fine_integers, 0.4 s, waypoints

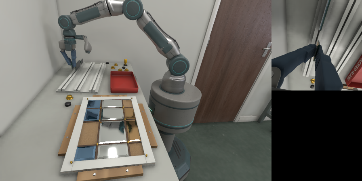R 687 -116 85, 0 0 -100, -100 7 0, 4. Base. Camera 440 808 405, -17 -86 -48, -99 15 8
68728,-11631,8458,-21389,22962,-27,353,0,0,0

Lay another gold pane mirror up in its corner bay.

61970,1261,8676,-21359,22606,-451,0,15,1,0
